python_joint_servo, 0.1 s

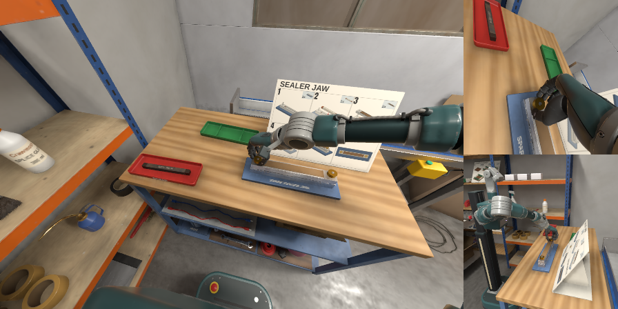R joints 116 36 -125 114 77 -32 38, 505 1 82, 0 0 -100, 66 75 0, 27, tips 15 25 124, 21 67 125, 4 68 125, -13 68 121, -27 70 109. Torso joints 599. Base. Camera 130 14 518, 65 14 -75, 21 -98 0
arm.servo_j([2.018, 0.622, -2.188, 1.993, 1.352, -0.550, 0.664])
arm.gripper.move(0.027)
arm.move_thumb(0.015, 0.025, 0.124)
arm.move_index(0.021, 0.067, 0.125)
arm.move_middle(0.004, 0.068, 0.125)
arm.move_ring(-0.013, 0.068, 0.121)
arm.move_little(-0.027, 0.070, 0.109)
torso.move(0.599)
base.move(0.000, 0.000, 0.000)

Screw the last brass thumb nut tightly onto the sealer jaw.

arm.servo_j([1.999, 0.635, -2.158, 2.004, 1.317, -0.586, 0.707])
arm.gripper.move(0.026)
arm.move_thumb(0.014, 0.025, 0.124)
arm.move_index(0.021, 0.068, 0.126)
arm.move_middle(0.004, 0.067, 0.125)
arm.move_ring(-0.013, 0.067, 0.121)
arm.move_little(-0.027, 0.069, 0.109)
